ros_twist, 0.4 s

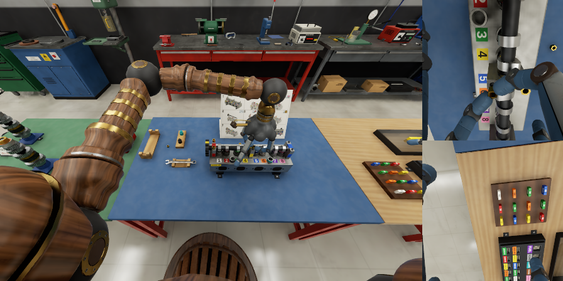R 500 -796 257, 0 0 -100, 74 -67 0, 195, tips 0 -110 179, 145 0 158, 0 110 179, -146 0 158. L 552 -112 171, -1 -1 -100, 58 81 -1, 9, tips 0 15 162, 124 0 174, 1 -13 162, -117 0 177. Base. Head 10 48. Camera 114 9 687, 65 12 -75, 18 -98 0

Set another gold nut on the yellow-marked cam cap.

right_twist: {linear: {x: 0.000, y: 0.000, z: 0.000}, angular: {x: 0.00, y: 0.00, z: 0.00}}
right_gripper: {position: 0.195}
right_thumb: {thumb_x: 0.000, thumb_y: 0.000, thumb_z: 0.000}
right_index: {index_x: 0.000, index_y: 0.000, index_z: 0.000}
right_middle: {middle_x: 0.000, middle_y: 0.000, middle_z: 0.000}
right_ring: {ring_x: 0.000, ring_y: 0.000, ring_z: 0.000}
left_twist: {linear: {x: 0.000, y: -0.001, z: -0.021}, angular: {x: 0.00, y: 0.00, z: 0.00}}
left_gripper: {position: 0.000}
left_thumb: {thumb_x: 0.000, thumb_y: 0.000, thumb_z: 0.000}
left_index: {index_x: 0.000, index_y: 0.000, index_z: 0.000}
left_middle: {middle_x: 0.000, middle_y: 0.000, middle_z: 0.000}
left_ring: {ring_x: 0.000, ring_y: 0.000, ring_z: 0.000}
cmd_vel: {linear: {x: 0.000, y: 0.000}, angular: {z: 0.000}}
head: {pan: 0.00, tilt: 0.00}
